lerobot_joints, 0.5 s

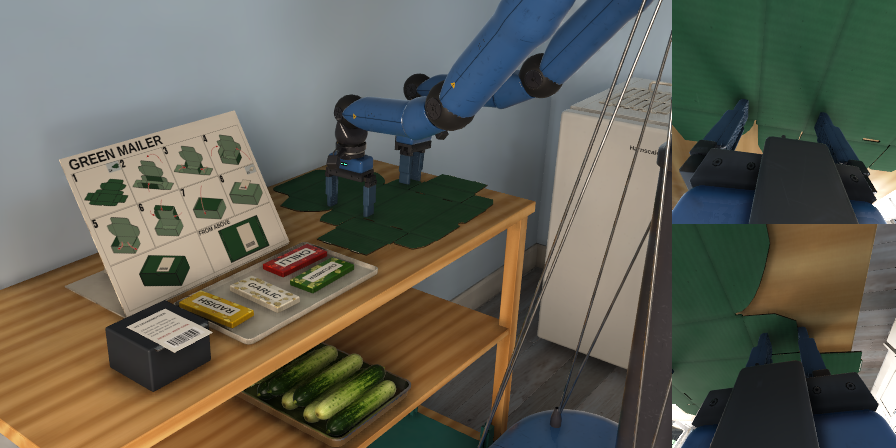R joints -4 31 51 6 -83 1, 607 -152 15, -1 11 -99, 4 -99 -11, 38. L joints -13 33 49 0 -82 -74, 602 93 15, 0 0 -100, -100 -4 0, 94. Torso joints 738. Base. Camera -525 1486 731, 59 -70 -39, -77 -64 0
{"right_j1.pos": -4.3, "right_j2.pos": 31.5, "right_j3.pos": 51.4, "right_j4.pos": 6.4, "right_j5.pos": -82.9, "right_j6.pos": 1.2, "right_grip.pos": 41, "left_j1.pos": -13.2, "left_j2.pos": 33.2, "left_j3.pos": 48.6, "left_j4.pos": -0.2, "left_j5.pos": -81.9, "left_j6.pos": -74.3, "left_grip.pos": 100, "t1.pos": 737.7, "forward.pos": 0.0, "left.pos": 0.0, "turn_left.pos": 0.0}

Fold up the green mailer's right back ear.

{"right_j1.pos": -4.9, "right_j2.pos": 31.2, "right_j3.pos": 54.4, "right_j4.pos": 7.0, "right_j5.pos": -85.7, "right_j6.pos": 2.0, "right_grip.pos": 39, "left_j1.pos": -13.3, "left_j2.pos": 33.0, "left_j3.pos": 47.1, "left_j4.pos": 0.0, "left_j5.pos": -80.1, "left_j6.pos": -74.3, "left_grip.pos": 100, "t1.pos": 736.8, "forward.pos": 0.0, "left.pos": 0.0, "turn_left.pos": 0.0}
